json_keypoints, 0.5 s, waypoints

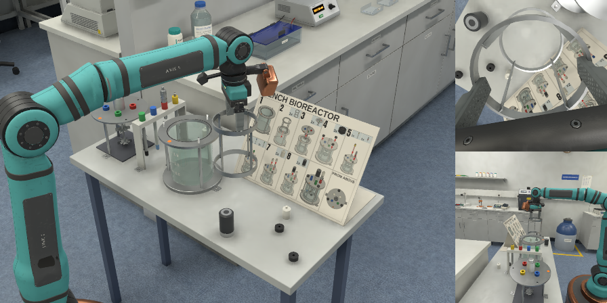R 663 33 292, 0 0 -100, 30 95 0, 104. Camera -20 -1125 1072, 41 73 -55, 86 -51 -3
{"arm": {"points": [663.1, 33.0, 412.3, 644.5, -25.9, 292.2, 681.5, 92.3, 292.4]}}

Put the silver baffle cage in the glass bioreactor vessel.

{"arm": {"points": [638.8, 124.8, 497.4, 619.6, 62.9, 377.3, 658.5, 186.9, 377.5]}}
